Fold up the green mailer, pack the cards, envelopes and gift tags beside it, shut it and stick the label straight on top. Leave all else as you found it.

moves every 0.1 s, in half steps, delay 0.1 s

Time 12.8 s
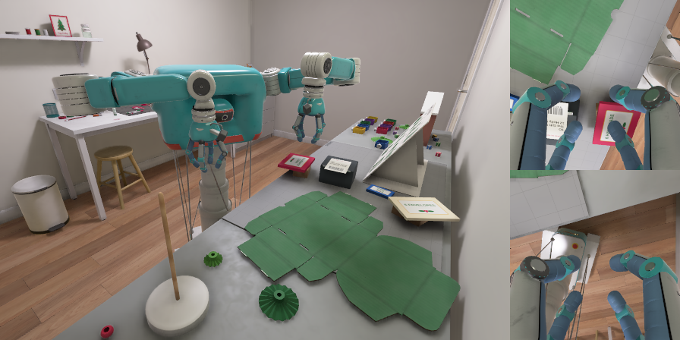C525 R465572410500600500401500510043t500472623i528500623m500529623r471500623e393524404 L541561441500600501409500459043t500528623i528500623m500472623r472500623e584515499

hold
hold
hold
B500500501 E498501
E491505
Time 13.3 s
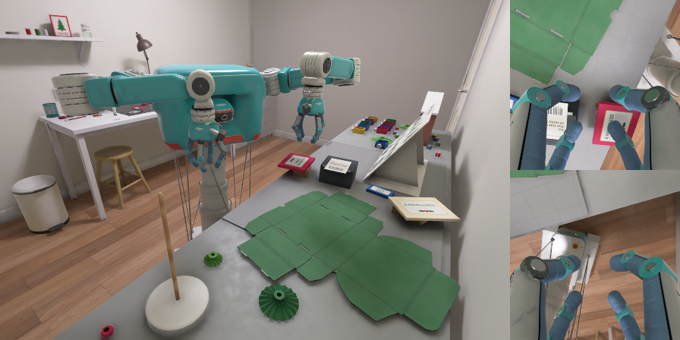C525 R464572410500600500401500510043t500472623i528500623m500529623r471500623e392524405 L541561441500600501409500459043t500528623i528500623m500472623r472500623e583515499

E487508
hold
hold
hold
hold
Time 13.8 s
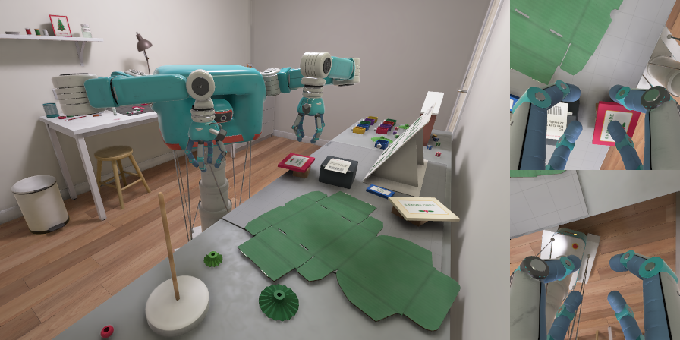C525 R464572410500600500401500510043t500472623i528500623m500529623r471500623e392524405 L541561441500600501409500459043t500528623i528500623m500472623r472500623e584515499

hold
L501498503
hold
R506500501498500499500 L503502499499502502500
R524512498494500494500 L511520488495512504500
